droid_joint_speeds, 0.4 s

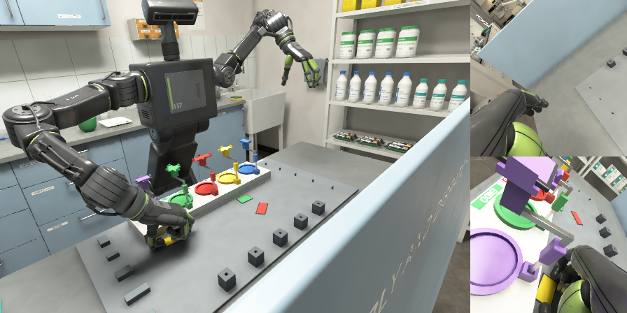R joints 79 62 -96 79 126 -60 -78, 482 -319 5, 0 0 -100, 18 98 0, 22, tips 16 20 107, 17 72 108, 6 43 74, -10 40 66, -22 39 59. L joints -7 129 27 124 102 -57 54, 414 257 300, 0 0 -100, -100 0 0, 96, tips 15 12 123, 21 -106 124, 4 -106 125, -13 -107 122, -28 -104 102. Torso joints 444. Base. Camera 961 -512 423, -70 59 -39, 66 74 -6

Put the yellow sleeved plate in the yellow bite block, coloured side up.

[0.00, 0.00, 0.00, 0.00, 0.00, 0.00, 0.00, 0.92, 0.000, -0.001, -0.001, 0.003, -0.007, -0.003, 0.000, 0.000, -0.006, 0.000, 0.000, -0.006, 0.002, 0.000, -0.005, 0.00, 0.00, 0.00, 0.00, 0.00, 0.00, 0.00, 0.00, 0.000, 0.000, 0.000, 0.000, 0.000, 0.000, 0.000, 0.000, 0.000, 0.000, 0.000, 0.000, 0.000, 0.000, 0.000, 0.000, 0.000, 0.000, 0.000]
